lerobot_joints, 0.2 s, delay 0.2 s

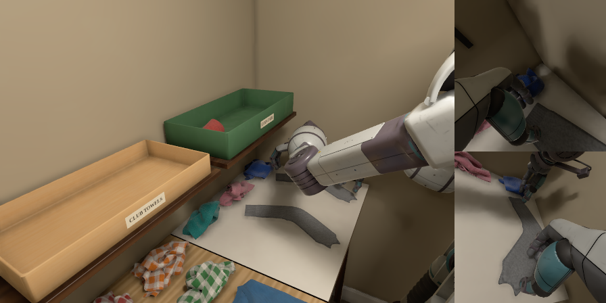R joints -23 13 11 135 2 -72 24, 360 -350 836, 2 -1 -100, 93 -37 3, 49, tips 21 23 153, 30 93 155, 6 93 154. L joints 59 -11 -80 62 10 -75 77, 666 -346 840, 6 0 -100, -100 1 -6, 50, tips 21 -23 153, 30 -93 155, 6 -94 154. Torso joints 569. Base. Camera 81 824 1518, 57 -71 -41, -79 -61 -5
{"right_j1.pos": -22.6, "right_j2.pos": 13.3, "right_j3.pos": 11.0, "right_j4.pos": 135.1, "right_j5.pos": 2.4, "right_j6.pos": -71.7, "right_j7.pos": 24.1, "right_grip.pos": 41, "right_thumb_x.pos": 21.1, "right_thumb_y.pos": 23.3, "right_thumb_z.pos": 153.4, "right_index_x.pos": 29.9, "right_index_y.pos": 92.9, "right_index_z.pos": 154.7, "right_middle_x.pos": 6.3, "right_middle_y.pos": 92.7, "right_middle_z.pos": 154.1, "left_j1.pos": 58.6, "left_j2.pos": -11.2, "left_j3.pos": -79.8, "left_j4.pos": 62.3, "left_j5.pos": 10.1, "left_j6.pos": -75.4, "left_j7.pos": 77.1, "left_grip.pos": 42, "left_thumb_x.pos": 21.5, "left_thumb_y.pos": -23.1, "left_thumb_z.pos": 153.3, "left_index_x.pos": 29.8, "left_index_y.pos": -93.4, "left_index_z.pos": 154.5, "left_middle_x.pos": 6.0, "left_middle_y.pos": -93.5, "left_middle_z.pos": 154.4, "t1.pos": 569.4, "forward.pos": 0.0, "left.pos": 0.0, "turn_left.pos": 0.0}

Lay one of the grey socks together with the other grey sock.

{"right_j1.pos": -22.7, "right_j2.pos": 12.9, "right_j3.pos": 10.8, "right_j4.pos": 134.4, "right_j5.pos": 1.8, "right_j6.pos": -70.7, "right_j7.pos": 24.3, "right_grip.pos": 41, "right_thumb_x.pos": 20.9, "right_thumb_y.pos": 23.6, "right_thumb_z.pos": 153.3, "right_index_x.pos": 30.2, "right_index_y.pos": 92.8, "right_index_z.pos": 154.7, "right_middle_x.pos": 6.3, "right_middle_y.pos": 92.6, "right_middle_z.pos": 154.2, "left_j1.pos": 59.4, "left_j2.pos": -11.3, "left_j3.pos": -81.9, "left_j4.pos": 61.5, "left_j5.pos": 11.4, "left_j6.pos": -74.3, "left_j7.pos": 78.7, "left_grip.pos": 42, "left_thumb_x.pos": 21.6, "left_thumb_y.pos": -23.0, "left_thumb_z.pos": 153.3, "left_index_x.pos": 30.6, "left_index_y.pos": -93.3, "left_index_z.pos": 154.4, "left_middle_x.pos": 6.0, "left_middle_y.pos": -93.5, "left_middle_z.pos": 154.5, "t1.pos": 569.2, "forward.pos": 0.1, "left.pos": 0.0, "turn_left.pos": 0.0}
